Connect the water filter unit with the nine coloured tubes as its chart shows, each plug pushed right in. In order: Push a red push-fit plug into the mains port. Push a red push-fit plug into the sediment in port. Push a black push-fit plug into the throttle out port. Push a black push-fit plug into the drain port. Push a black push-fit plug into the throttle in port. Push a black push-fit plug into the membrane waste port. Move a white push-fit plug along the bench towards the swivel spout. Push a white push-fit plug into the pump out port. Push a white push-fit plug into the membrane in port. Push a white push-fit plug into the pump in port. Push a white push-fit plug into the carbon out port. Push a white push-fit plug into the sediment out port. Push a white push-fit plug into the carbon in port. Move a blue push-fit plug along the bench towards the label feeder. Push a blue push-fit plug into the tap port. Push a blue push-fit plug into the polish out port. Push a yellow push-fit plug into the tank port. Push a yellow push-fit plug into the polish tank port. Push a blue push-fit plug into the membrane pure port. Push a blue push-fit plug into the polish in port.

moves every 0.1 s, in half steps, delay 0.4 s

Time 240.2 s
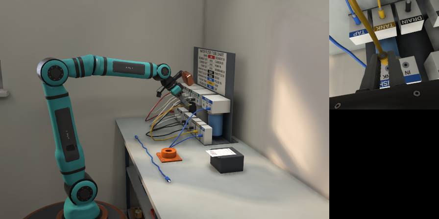C514 R536606706560578516475500597013

hold
hold
R500498500
hold
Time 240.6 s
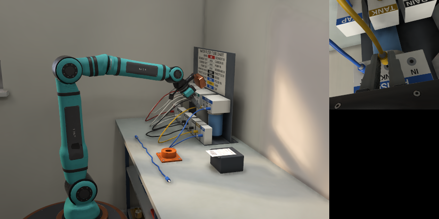C514 R548609708560578516475500597013

hold
hold
hold
R502496499
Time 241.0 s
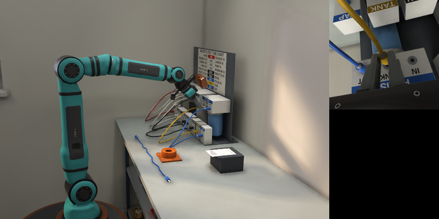C514 R549609709561578516475500597013

R506496500
R511496501
R511498501
R513498502
R513498502
R516498504
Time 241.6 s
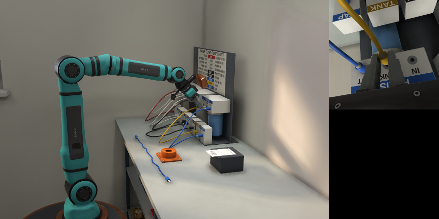C514 R550609709561578516475500597013

R518498503500500500500
R520498503
R520498505
R518498503
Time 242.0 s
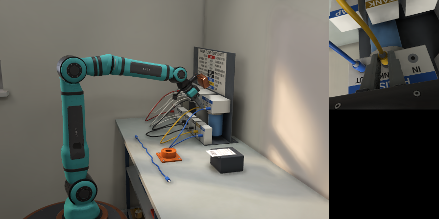C514 R552609709560578516475500597013

R520498505
hold
hold
hold
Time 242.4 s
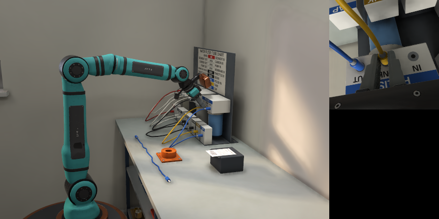C514 R554609710559579516475500597013

hold
R504498501
R500498500501500496516
R499498498
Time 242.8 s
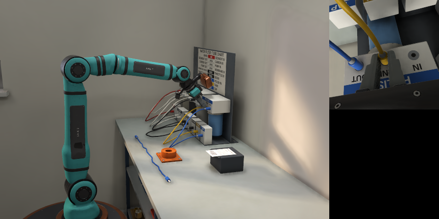C514 R555609710559579516475500597013

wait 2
R493492498
R484476496500498500500
R467456495500496500500
R437436489501490502500
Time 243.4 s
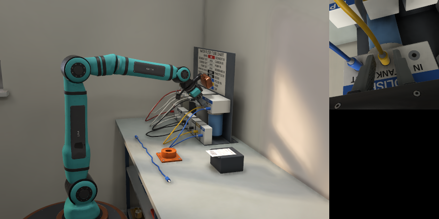C514 R556609710560578516475500597029

R409430486499482502500
R388442486497470505500
R382460488498460507500
R387478491498454507500
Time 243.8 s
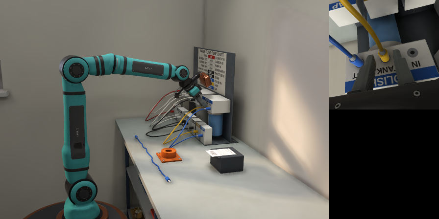C514 R553605710560578517473500596029

R394484493498452507500
R403490496496452507500
R408492499496452507500
R415494499496452507500
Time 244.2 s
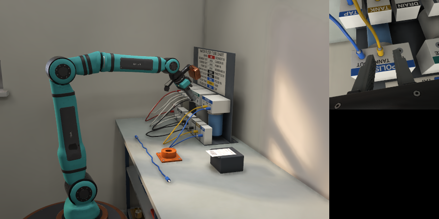C514 R535596707554580525457500590029

R417496501496452507500
R420498502493452506500
R422500504493452506500
R424502503493452506500
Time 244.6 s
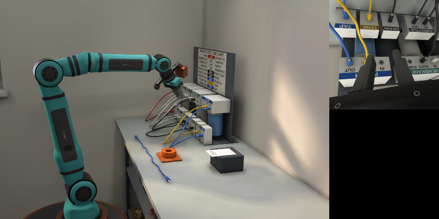C514 R519594706543583537434501575029

R426506502493452506500
R426510502493450504500
R428516504493450504500
R428520504493452504500
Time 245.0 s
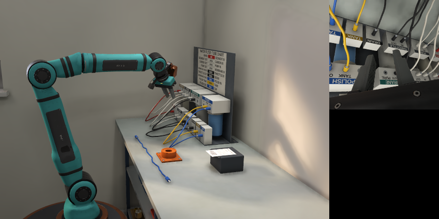C514 R505594707529585544416501554029

R430524503493452504500
R430532503492452502500
R430542503492452502500
R433552505492452502500
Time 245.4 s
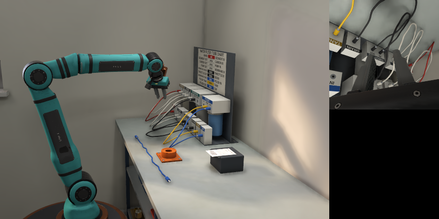C514 R493596707514587546404501528029

R433560505492452502500
R435572504492452500500
R435586504492452500500
R437600505494454500500
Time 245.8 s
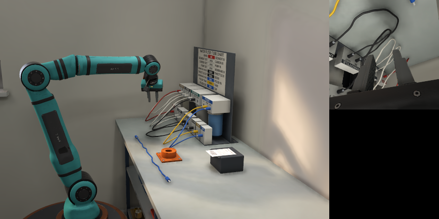C514 R482602708501590544400501501029

R443612506494458500500
R453612503496466499500
R465602502498474499500
R477578500498484499500
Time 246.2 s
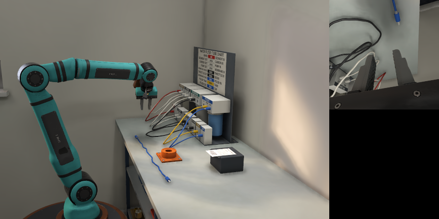C514 R471615708489592539404500473029

R487556499
R494532500
R496514499500498500500
hold
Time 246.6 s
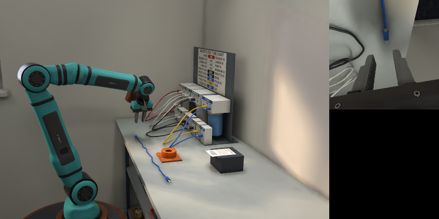C514 R464634709483593534411500454029

hold
R500498500
hold
hold
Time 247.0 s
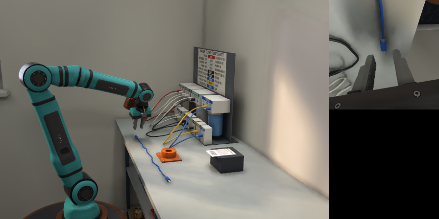C514 R462639709482593533412500452029

R496506501507500502500
R495516504512502507500
R494524510522502512500
R494528514529502515500
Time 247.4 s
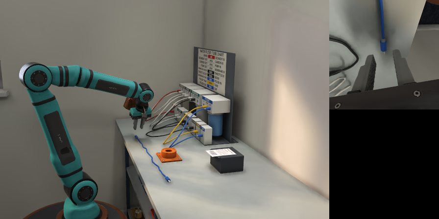C514 R463640709482593533412500452029

R491538521532502516500
R488544524529502515500
R486548525522500510500
R487544520
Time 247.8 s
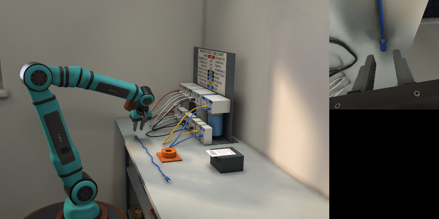C514 R462643711477588542412500453029

R490532515
R494522510
R495512505
hold
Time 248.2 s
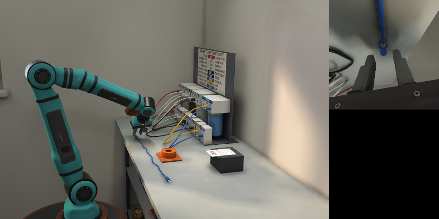C514 R460651715471579554412500453029

R498502501
hold
R499500498500500500471
hold
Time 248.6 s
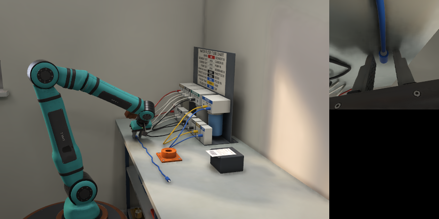C514 R459654716471579554412500453029

hold
R498498501
hold
hold
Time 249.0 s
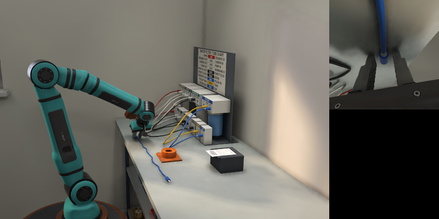C514 R459654716471579554412500453014

hold
R500476500500502500500
R502450499500504500500
R506412500500510500500
R511386503500518500500
R521372507500528500500
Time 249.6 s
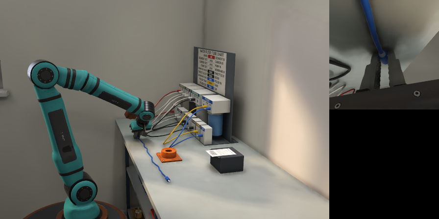C514 R459654716471579554412500453013

R525370507502536499500
R531378508502542499500
R534388509502544499500
R534404511502546499500
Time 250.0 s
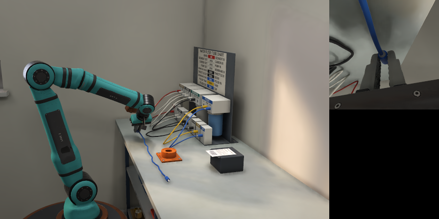C514 R461640717475579556409500459013

R534418511502546499500
R534430511501548498500
R532440510501548498500
R532450510501548498500
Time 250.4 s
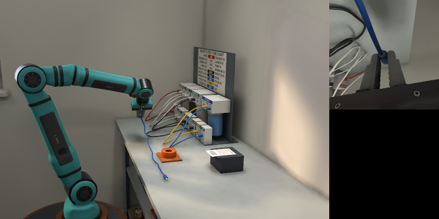C514 R467620718489579560402499482013

R531458508501546498500
R529462508501546498500
R529468508500548500500
R527472507500548500500
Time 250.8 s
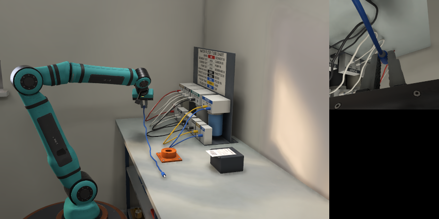C514 R473609720506579561401500510013

R527476507500548500500
R524480506501546498500
R523482506501546498500
R523484506499546498500
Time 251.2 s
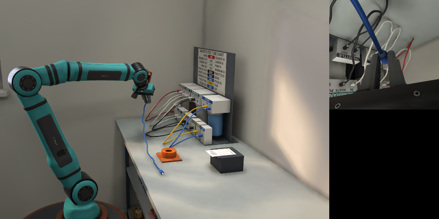C514 R478603722523579557407500537013

R523486506499548498500
R525488507499548498500
R527490507501548498500
R534492509501548498500
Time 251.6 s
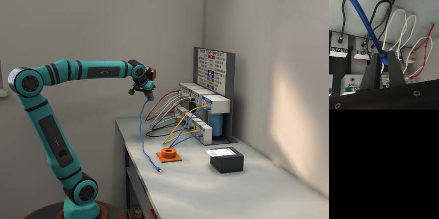C514 R482600723537579549420500561013

R541496511502548499500
R557500517500546500500
R575506522500544500500
R596514531499538498500
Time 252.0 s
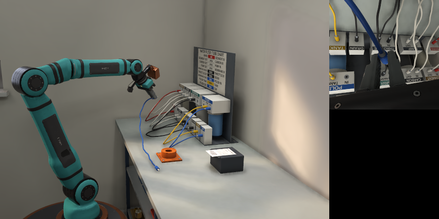C514 R487598724550578537440500580013

R611520539499530498500
R619524547499520498500
R621528551499512498500
R621528551499508498500
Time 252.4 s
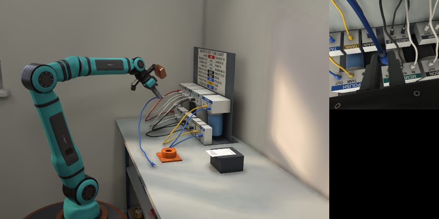C514 R497599727558578523464500593013

R618528550
R608524544
R593520534
R569512522
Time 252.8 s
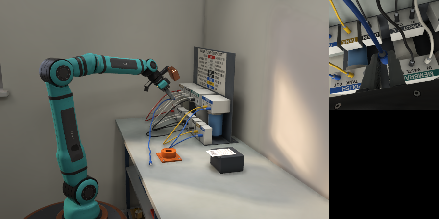C514 R517603736560578515475500597013

R548506514
R526500505
hold
hold
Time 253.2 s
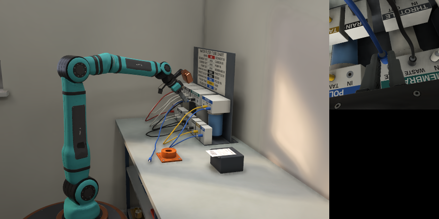C514 R535608743561578514476501597013

hold
hold
hold
R502496501
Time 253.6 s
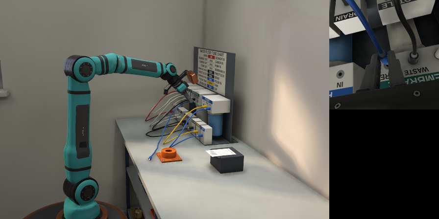C514 R540609745561578515476501597013

R507496502
R511496503
R513496502
R513496502
R513498502
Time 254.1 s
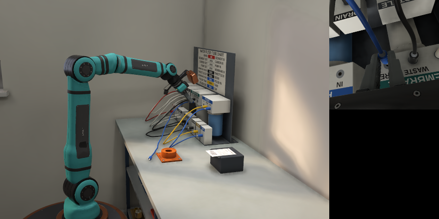C514 R541608745561578515476501597013

R515498502
R518498503
R520498505
R520498505
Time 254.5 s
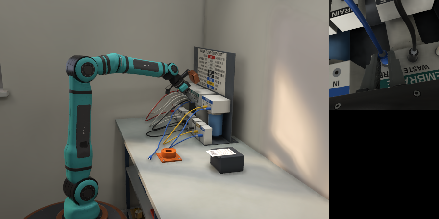C514 R543608746561578514476501597013

R518498503
R520498503
R518498503501500498500
hold
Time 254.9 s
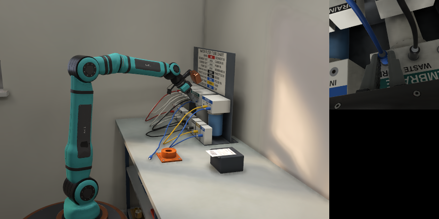C514 R545608746560579514477501597013

hold
hold
R504498501
R500498500503500495516
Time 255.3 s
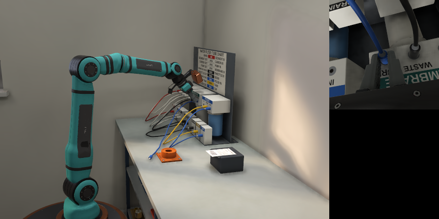C514 R546608746559579514477501597013

hold
R498498499501500498500
hold
R495492495
R485476492
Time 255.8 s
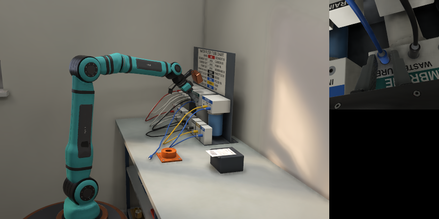C514 R547609747560578514477500597029

R471456485500502500500
R446438470501510502500
R426432450501518502500
R411442430499528504500
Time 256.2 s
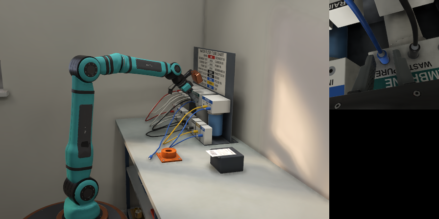C514 R546608746561578514477500597029

R408458418500536506500
R415474412500544506500
R425484411498546509500
R432490413498548509500
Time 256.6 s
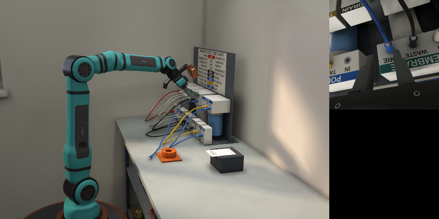C514 R535598739561579509485500599029

R439490416500548508500
R443492416500548508500
R445494418500546508500
R449496417500546508500
